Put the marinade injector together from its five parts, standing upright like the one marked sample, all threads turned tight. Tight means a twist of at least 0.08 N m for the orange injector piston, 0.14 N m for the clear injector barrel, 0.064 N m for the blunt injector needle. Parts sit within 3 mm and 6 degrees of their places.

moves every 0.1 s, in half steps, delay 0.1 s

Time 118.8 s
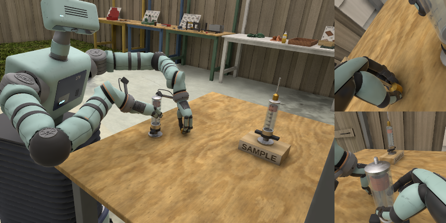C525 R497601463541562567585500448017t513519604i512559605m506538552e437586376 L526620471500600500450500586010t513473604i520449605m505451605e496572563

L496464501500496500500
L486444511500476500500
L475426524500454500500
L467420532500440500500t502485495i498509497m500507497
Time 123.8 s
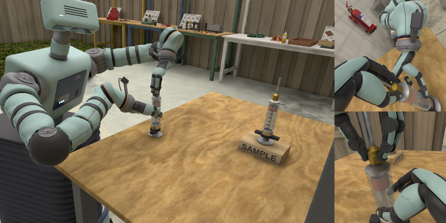C525 R497601463541562567585500448018t512519604i512559605m506538552e436585376 L498579464497600499538502592010t513473604i520450605m505451605e496558554

L496500499500586500500t500497499i499502499m500501499
L496500499500554500500t500501500i500499500m500499500e500542428
L499500501500510500500t500501500m500498500e504556460
L501500501501468499500t500501500i501498500m500498500e504536510
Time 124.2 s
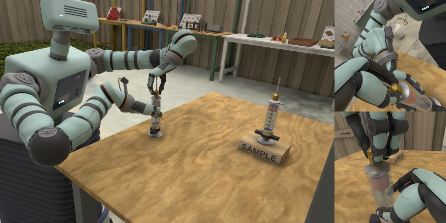C525 R497601463541562567585500448018t512519604i512559605m506538552e437585376 L498579463496600500580503560013t513475604i520449605m505450605e497564538

L499498504501430499500t500502500i500497500m500497500
L497496503501402499500t500505500i500494500m500493500
L497496503500390497500t500505500
L497496503499386499500t500503500
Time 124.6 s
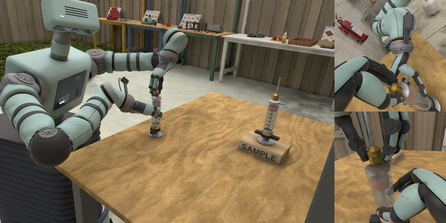C525 R497601463541562567585500448018t512519604i512559605m506538552e437586376 L498579463497600500533501594021t512478604i520444605m505445605e498569546

L499496501499386499500e491454542
L497496500500388500500t500499500
L497496500500386500500
L497496500501386499500
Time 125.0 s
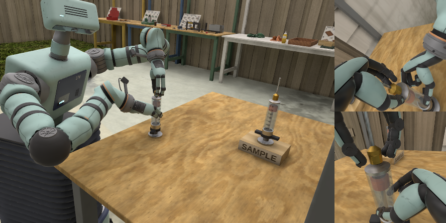C525 R497601463541562567585500448018t512519604i512559605m506538552e436585376 L498579464498600499450500587025t512479604i520442605m505442605e496557556

L499496501501386499500
L499496501501386499500
L499494501501386499500
L499494501503386500500t500497500i500503500m500503500
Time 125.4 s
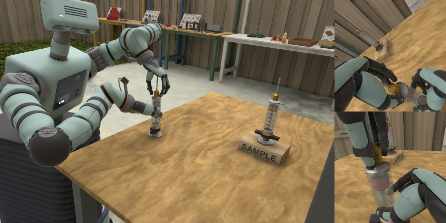C525 R497601463541562567585500448018t512519604i512559605m506538552e437586376 L498580464499600498402499518024t512479604i520442605m505442605e489535545

L499494501503386500500t500495500i500505500m500505500
L499494501504392499500t500495500i500505500
L499494501503416500500t500496500i500506500m500505500
L499494501501446499500t500496500i500506500m500505500e447478442
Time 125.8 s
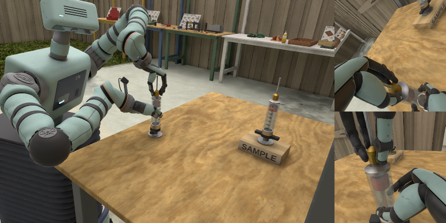C525 R497601463541561567585500448018t512519604i512559605m506538552e437586376 L498579464500600500420500440015t512475605i520447605m505447605e473518524

L499494501501474499500t501500500i500506500m500505500
L497494503500492500500t501499500i499502500m500501500
Lt501493498i499503499m500502499
Lt502486496i498505498m500504498
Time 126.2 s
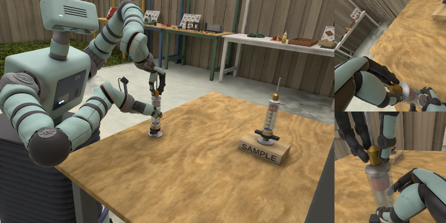C525 R497601463541561567585500448018t512519604i512559605m506538552e436585376 L498579464500600500432500427013t512475605i521450606m505450606e466515517

Li499506497m500505497
hold
L499496501500514500500t502487496i499508497m499506497
L499496501500534500500
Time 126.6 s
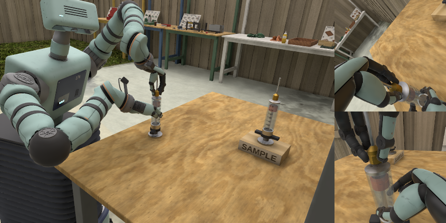C525 R497601463541561567585500448018t512519604i512559605m506538552e436585376 L498579464500600500431500428011t512473604i521450605m506450605e466515517

L500496503500566500500i498508498
L500496503499596501500t502486496m500506498
L499496504497610500500
L499496504497612500500i498509497
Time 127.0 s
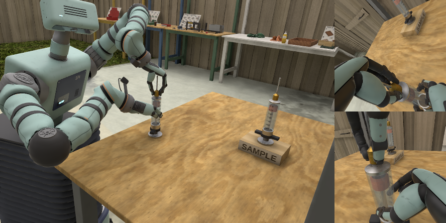C525 R497601463541561567585500448017t512519604i512559605m506538552e436585376 L498579463499600500403499477010t513472604i521450606m505451605e474518529

L499496501500612500500
L499496501500614500500
L499498501499614501500
L500498503499612501500
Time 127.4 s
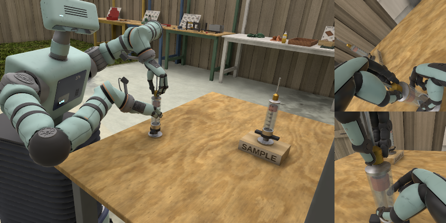C525 R497601463541562567585500448018t512519604i512559605m506538552e436585376 L498579464500600501419500559010t513472605i521450606m505451605e488534549

L499496501499612501500t500486495
L499496501499614501500
L500496500500614503500e523580478
L499496499500614503500
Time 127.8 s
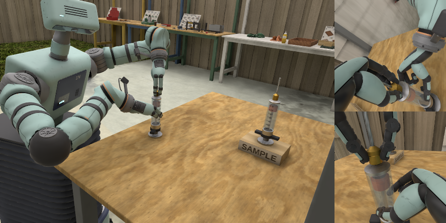C525 R497601463541562567585500448018t512519604i512559605m506538552e436585376 L498579464501600501492499600010t513472605i521450606m505451605e495553558

L496498499500614503500
L496496499500612503500t499488496i498508497m500505497
L496496499500592503500t500495499i499503499m500502499
L496496499500560500500t500501500i500499500m500499500
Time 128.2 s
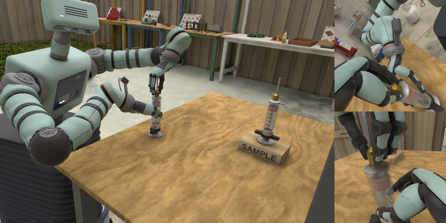C525 R497601463541562567585500448018t512519604i512559605m506538552e437585376 L498579464500600500568500573010t513472605i521450606m505450605e498562545

L497496500500518500500i500499500m500499500
L496496501501478501500t500502500i500498500m500498500
L497498503503436500500t500502500i500498500m500498500
L497498503501404499500t500504500i500495500m500495500
